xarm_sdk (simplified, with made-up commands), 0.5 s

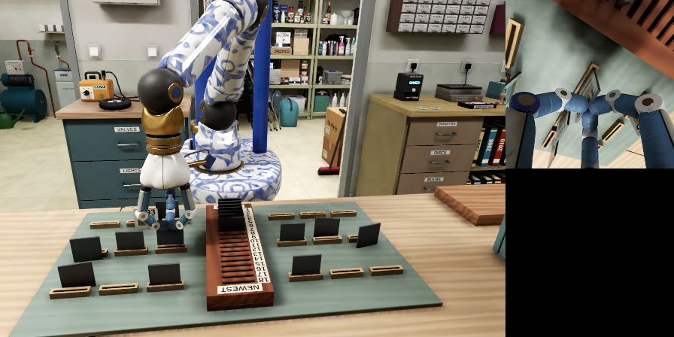R 495 -116 66, 7 -1 -100, 100 -2 7, 1, tips 0 -11 132, 6 4 132, -7 4 132. Base. Camera 1072 -52 414, -92 15 -37, 15 99 2
arm.set_servo_cartesian([494.6, -116.4, 66.4, 176.2, 0.3, 88.8])
arm.set_gripper_position(8)
arm.move_thumb(0.0, -10.9, 132.5)
arm.move_index(5.7, 4.3, 132.0)
arm.move_middle(-6.8, 4.2, 132.4)
base.move(0.0, 0.0, 0.0)

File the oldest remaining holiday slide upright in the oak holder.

arm.set_servo_cartesian([494.1, -66.7, 121.4, 176.5, -3.0, 88.8])
arm.set_gripper_position(2)
arm.move_thumb(0.0, -4.7, 128.3)
arm.move_index(-3.3, -1.7, 125.0)
arm.move_middle(2.2, -0.8, 125.4)
